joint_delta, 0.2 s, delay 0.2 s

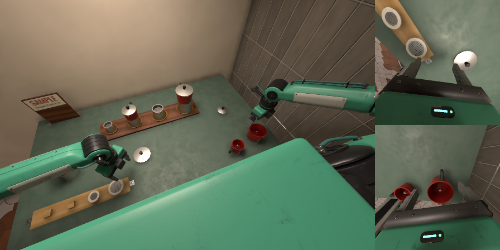R joints 16 88 -42 113 78 -66 12, 405 -515 120, 0 1 -100, 25 -97 0, 104. L joints 62 47 -93 123 -119 81 129, 415 170 91, 1 -1 -100, 76 -65 1, 83. Torso joints 790. Base. Camera 121 -27 720, 53 -21 -82, -36 -93 0

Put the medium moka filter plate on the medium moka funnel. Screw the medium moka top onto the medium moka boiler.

R466542467506507577395500 L453585465540433447484500 B500500500
